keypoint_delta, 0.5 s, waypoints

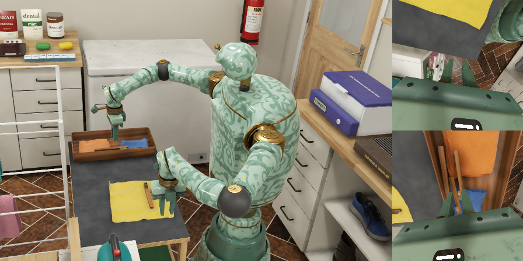R -269 1041 1698, 1 100 0, -38 0 93, 19. L -15 1018 1199, 1 100 1, 96 -1 28, 22. Base. Camera 1132, 4 50 87, 100 -8 0

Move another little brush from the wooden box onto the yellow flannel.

R494523510496499500501499502 L500500500 B500500500
